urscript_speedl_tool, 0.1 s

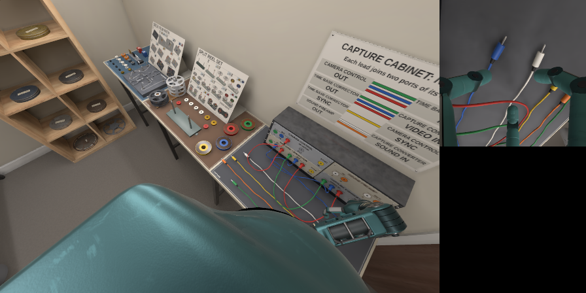R 481 701 97, -10 99 -7, -80 -12 -58, 68, tips 0 -42 149, 36 21 149, -37 21 149. Base. Camera 1614, 0 84 55, 100 0 0

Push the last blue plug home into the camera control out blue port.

speedl(in_tool([0.010, -0.046, -0.026, 0.09, 0.01, 0.00]), a=5)
rq_move(172)
set_thumb([0.000, 0.053, -0.039])
set_index([-0.050, -0.023, -0.038])
set_middle([0.050, -0.023, -0.036])
set_base([0.000, 0.000, 0.00])
